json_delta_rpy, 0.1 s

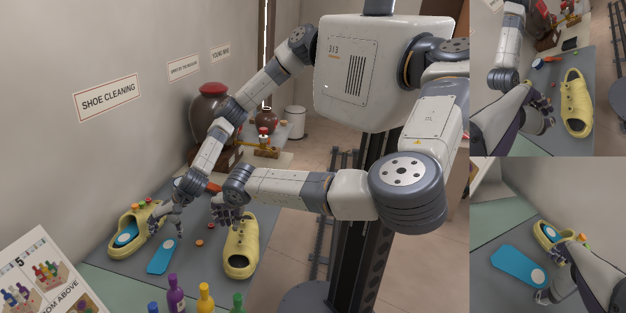R 593 -232 844, 0 1 -100, 78 -63 -1, 76, tips 15 1 124, 21 92 125, 4 92 125, -13 93 121, -27 95 107. L 450 -28 971, 0 0 -100, 15 99 0, 8, tips 15 -35 125, 21 -59 126, 4 -58 125, -13 -59 122, -27 -61 109. Base. Camera 766 564 1522, -43 -78 -45, -88 48 -1

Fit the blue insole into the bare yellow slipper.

{"right": {"position": {"x": 0.8, "y": 0.4, "z": -1.3}}}
